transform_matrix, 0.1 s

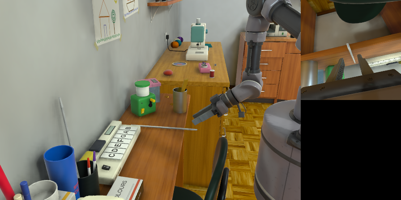R 494 51 57, 54 59 -60, -74 67 0, 40. Camera -295 720 571, 81 -45 -38, -50 -86 -3
matrix: -0.400 -0.742 0.537 0.494 -0.446 0.670 0.593 0.051 -0.800 -0.002 -0.599 0.057; gripper: 0.040

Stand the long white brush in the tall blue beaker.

matrix: -0.401 -0.742 0.537 0.498 -0.446 0.671 0.593 0.055 -0.800 -0.002 -0.600 0.051
